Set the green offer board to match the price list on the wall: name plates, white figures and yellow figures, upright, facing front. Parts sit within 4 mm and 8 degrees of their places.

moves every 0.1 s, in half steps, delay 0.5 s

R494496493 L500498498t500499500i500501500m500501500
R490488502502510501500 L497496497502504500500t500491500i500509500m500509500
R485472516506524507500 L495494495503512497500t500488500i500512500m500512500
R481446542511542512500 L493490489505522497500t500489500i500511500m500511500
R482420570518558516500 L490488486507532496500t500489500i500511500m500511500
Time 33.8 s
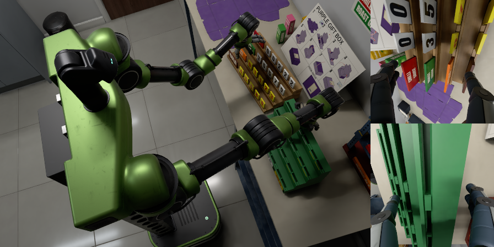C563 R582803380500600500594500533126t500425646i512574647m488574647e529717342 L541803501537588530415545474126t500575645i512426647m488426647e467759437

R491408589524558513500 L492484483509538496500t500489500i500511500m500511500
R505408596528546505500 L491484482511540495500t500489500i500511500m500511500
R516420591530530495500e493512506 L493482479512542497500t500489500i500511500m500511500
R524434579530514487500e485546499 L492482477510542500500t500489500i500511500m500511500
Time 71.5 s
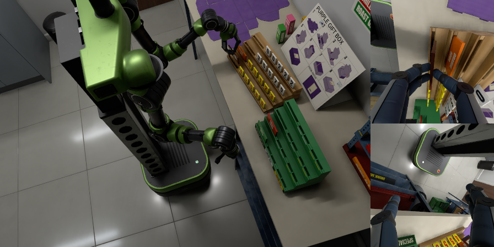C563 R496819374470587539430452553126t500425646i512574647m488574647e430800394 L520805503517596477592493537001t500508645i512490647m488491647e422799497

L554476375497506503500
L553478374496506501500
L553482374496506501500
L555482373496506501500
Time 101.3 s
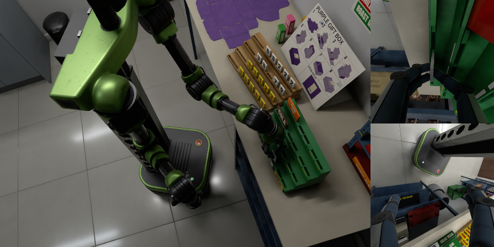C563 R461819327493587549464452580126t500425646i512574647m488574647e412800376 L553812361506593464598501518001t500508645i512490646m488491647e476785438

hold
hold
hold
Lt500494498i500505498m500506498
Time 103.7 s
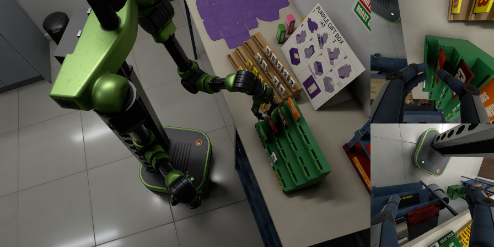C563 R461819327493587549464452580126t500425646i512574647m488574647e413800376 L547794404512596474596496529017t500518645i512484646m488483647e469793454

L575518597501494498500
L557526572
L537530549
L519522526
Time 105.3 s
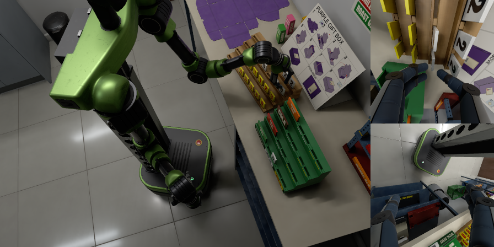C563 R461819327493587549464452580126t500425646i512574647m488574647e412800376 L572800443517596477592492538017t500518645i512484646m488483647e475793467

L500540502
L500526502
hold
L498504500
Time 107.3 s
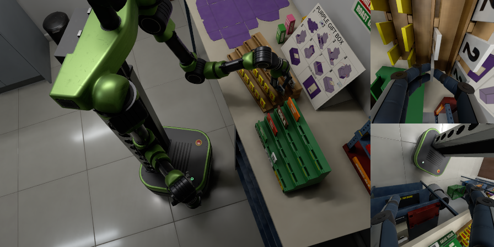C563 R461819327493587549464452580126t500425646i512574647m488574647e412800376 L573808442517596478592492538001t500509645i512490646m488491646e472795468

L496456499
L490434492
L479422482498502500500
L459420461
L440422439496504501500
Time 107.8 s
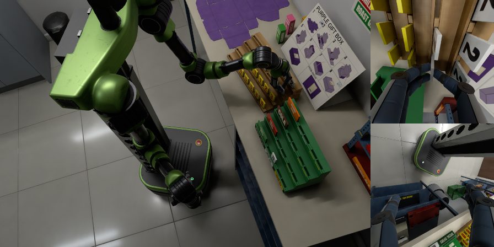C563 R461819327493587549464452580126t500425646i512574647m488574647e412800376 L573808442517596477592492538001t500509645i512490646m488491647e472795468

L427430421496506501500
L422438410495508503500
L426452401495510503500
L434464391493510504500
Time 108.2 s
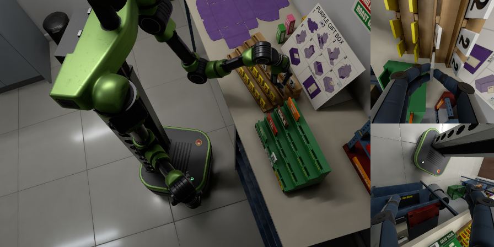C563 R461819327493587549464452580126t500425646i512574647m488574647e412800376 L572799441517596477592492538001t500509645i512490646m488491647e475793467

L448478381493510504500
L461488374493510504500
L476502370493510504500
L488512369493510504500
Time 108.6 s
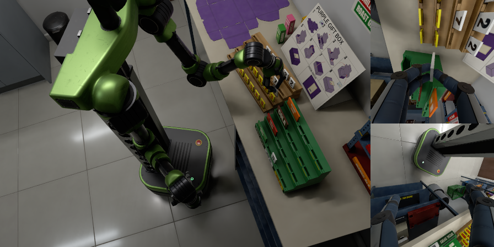C563 R461819327493587549464452580126t500425646i512574647m488574647e412800376 L561787430516595475593493535001t500509645i512490646m488491647e476793462

L497526371493510504500
L502538374495510503500
L504556384494508501500
L503572396494508501500
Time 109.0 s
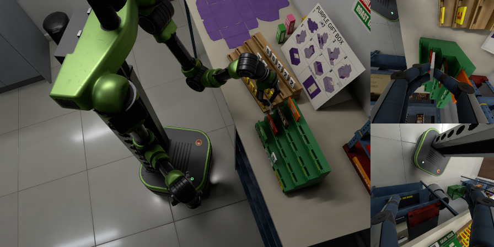C563 R461819327493587549464452580126t500425646i512574647m488574647e412800376 L550783407512595470596497529001t500509645i512490646m488491647e475791454

L504586423494506501500
L502590448
L500582473t500489495m500511495
L500564490
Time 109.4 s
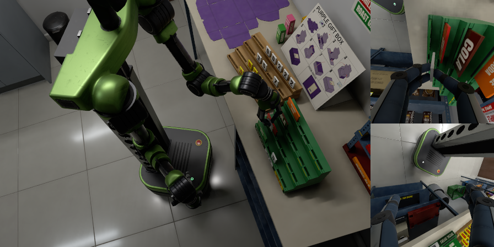C563 R461819327493587549464452580126t500425646i512574647m488574647e412800376 L550787385508594467597500524001t500509645i512490646m488491647e476788446

L500538498
hold
hold
hold
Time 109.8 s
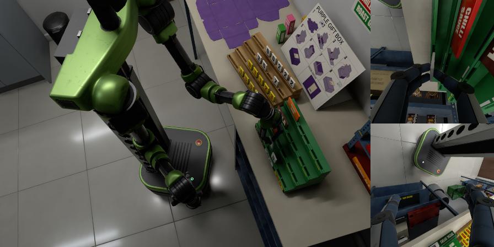C563 R461819327493587549464452580126t500425646i512574647m488574647e412800376 L550801372506593465598502521001t500509645i512490646m488491647e475787442

hold
hold
hold
L499498504
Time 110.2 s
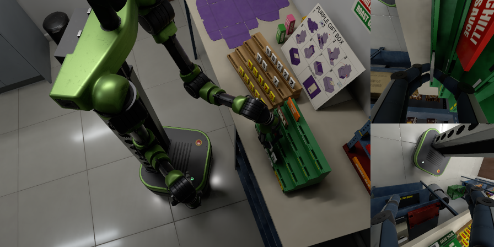C563 R461819327493587549464452580126t500425646i512574647m488574647e412800376 L550808371506593464598501521001t500509645i512490646m488491647e473789444

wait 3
L497510503500502500500
L497520505
L496524507
L496518509
L496512507502500500500
L497510503506500501500
L499514496511500501500
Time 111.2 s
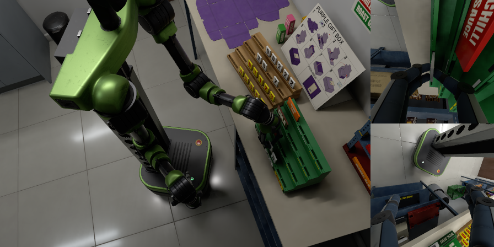C563 R461819327493587549464452580126t500425646i512574647m488574647e412800376 L550808371506593464598501521001t500509645i512490646m488491647e473789444

L500518492515500502500
L500514492513500501500
hold
hold
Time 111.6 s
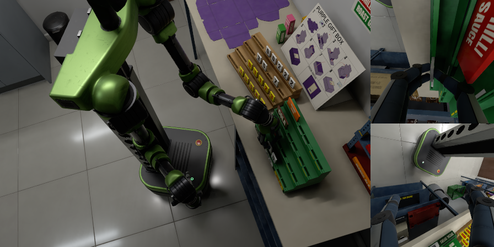C563 R461819327493587549464452580126t500425646i512574647m488574647e412800376 L550812372506593464598501520001t500509645i512490646m488491646e472790446

hold
hold
L499500502
L499502502
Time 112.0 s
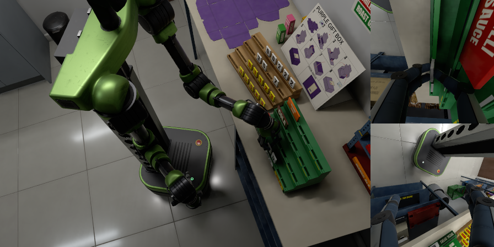C563 R461819327493587549464452580126t500425646i512574647m488574647e412800376 L550815371505596471598501520001t500509645i512490646m488491646e473788443

hold
Li500511495m500511494
hold
hold
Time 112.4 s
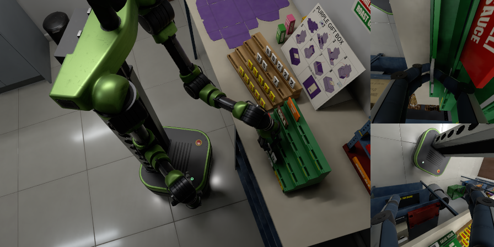C563 R461819327493587549464452580126t500425646i512574647m488574647e412800376 L550815371505596472598500520001t500509645i512490646m488491646e473788442

Lt500495498i500505498m500506498
L497500503t500500501i500500501m500500501
L497496503t500501500i500498500m500498500
L497492503t500502500i500497500m500497500
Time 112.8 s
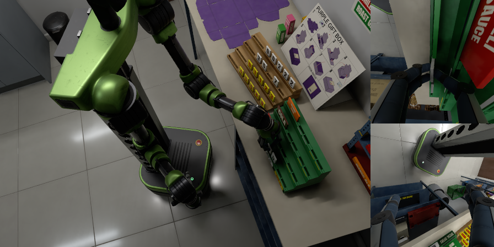C563 R461819327493587549464452580126t500425646i512574647m488574647e412800376 L550815371505596472598500520001t500509645i512491646m488491646e473788442

L497474503t500503499i500496499m500497499
L499452502t500499500i500501500m500501500
L499422511t500505500i500496500m500495500
L502404524500498500500t500505500
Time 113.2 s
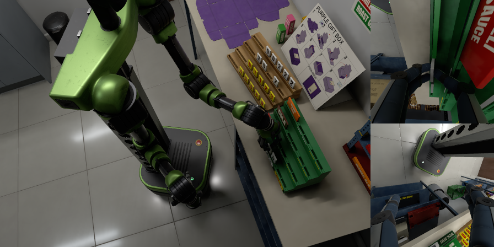C563 R461819327493587549464452580126t500425646i512574647m488574647e412800376 L550815371505596472598500520003t500510646i512490647m488490647e473788442

L505394552501496498500t500506500
L507400579501494498500
L511412602501494498500
L512426616501492498500
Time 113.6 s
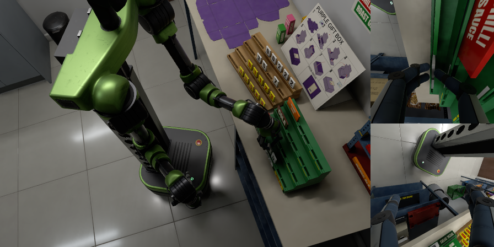C563 R461819327493587549464452580126t500425646i512574647m488574647e413800376 L550812371505596472598500520008t500512645i512487646m488488646e473788442

L512440625501492498500
L516450630501490498500
L520460631503490497500
L528466631503490495500
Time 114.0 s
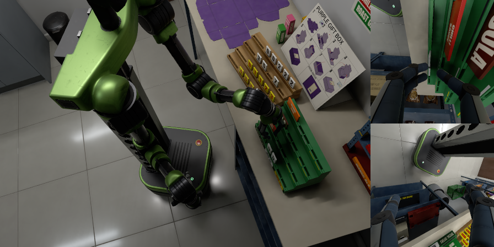C563 R461819327493587549464452580126t500425646i512574647m488574647e412800376 L551794379507596473597499522017t500518645i512484646m488484646e476786441

L538476631503492495500
L548486628503492495500
L561500623501492498500
L572510616501490498500
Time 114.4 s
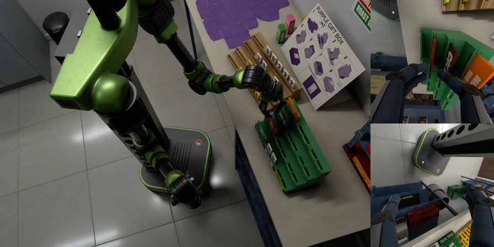C563 R461819327493587549464452580126t500425646i512574647m488574647e412800376 L554784400510596473596497527017t500518645i512484646m488483646e479787447

L582524607501490498500
L584534599503492495500
L579546586
L569552572501496496500
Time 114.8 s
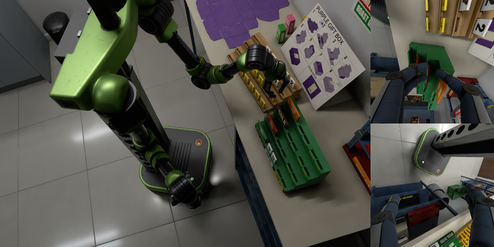C563 R461819327493587549464452580126t500425646i512574647m488574647e412800376 L561780421514596475595495532017t500518645i512484646m488483646e482788455

L547554548
L528548528
L510532514
L501516506
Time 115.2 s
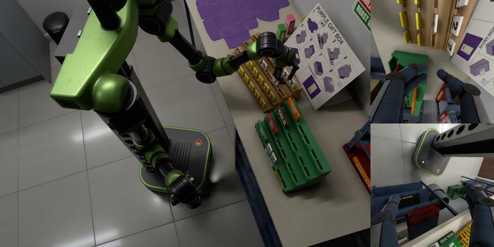C563 R461819327493587549464452580126t500425646i512574647m488574647e412800376 L575784439516596477593493537018t500518645i512484646m488483646e486788463

hold
hold
hold
hold
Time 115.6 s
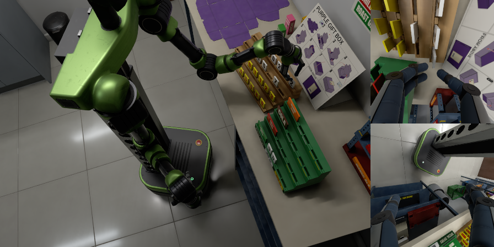C563 R461819327493587549464452580126t500425646i512574647m488574647e412800376 L584793447517596477592493538018t500518645i512484646m488483646e487788467

hold
L498496499
hold
hold
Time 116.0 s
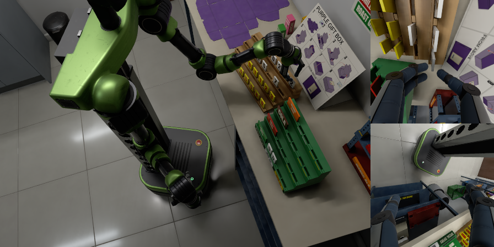C563 R461819327493587549464452580126t500425646i512574647m488574647e412800376 L584794447518596477592492538018t500518645i512484646m488483646e486788467

hold
hold
L500516500
L500532502
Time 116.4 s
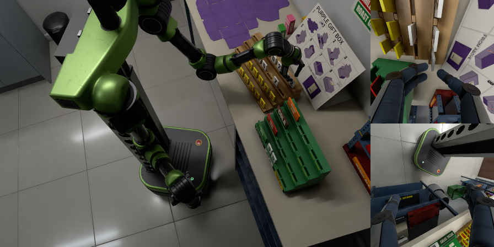C563 R461819327493587549464452580126t500425646i512574647m488574647e412800376 L584794447518596477592492538018t500518645i512484646m488483646e486788467

L500544502
L500540502
L500526502500500500500
hold
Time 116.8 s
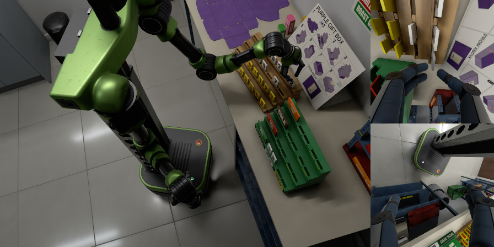C563 R461819327493587549464452580126t500425646i512574647m488574647e412800376 L584794447518596477592492538018t500518645i512484646m488483646e486788467

hold
Lt500497500i500503500m500503500
L496500501t500496500i500504500m500504500
Lt500496500i500504500m500504500
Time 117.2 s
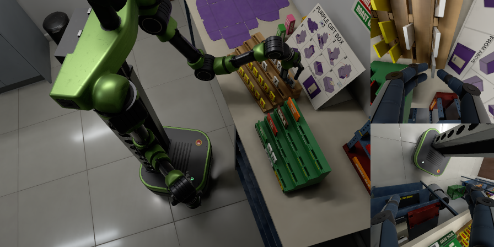C563 R461819327493587549464452580126t500425646i512574647m488574647e412800376 L584801447517596477592492538018t500518645i512484646m488483646e484790468

L498500500t500496500i500504500m500504500
Lt500496500i500504500m500504500
Lt500496500i500504500m500504500
Lt500496500i500504500m500505500
Lt500501500i500505500m500505500
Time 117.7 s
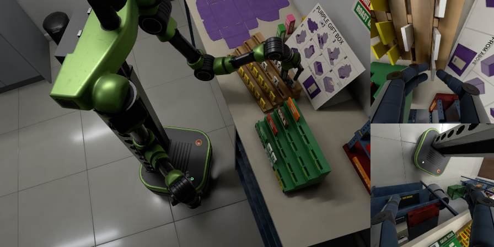C563 R461819327493587549464452580126t500425646i512574647m488574647e412800376 L584802447517596477592492538014t500516645i512485646m488485646e483790468

Lt500497499i500502499m500502499
Lt500491496i500505497m500505497
Lt500485493i500508496m500507496
Li500509496m500509496
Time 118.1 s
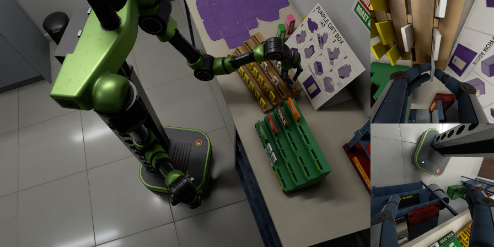C563 R461819327493587549464452580126t500425646i512574647m488574647e412800376 L584802447517596477592492538005t500511645i512490646m488490646e483790468

Li500510496m500510496
hold
hold
hold
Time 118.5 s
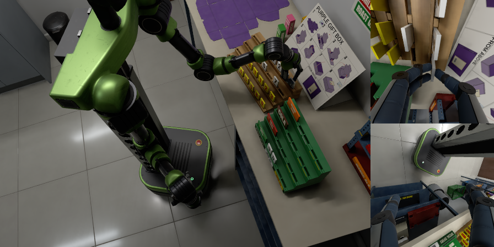C563 R461819327493587549464452580126t500425646i512574647m488574647e412800376 L584802447517596477592492538003t500511645i512491646m488491646e483790468

L498494500
L496476501
L496452499
L493422496
L487398489500502500500
L471386474498504500500
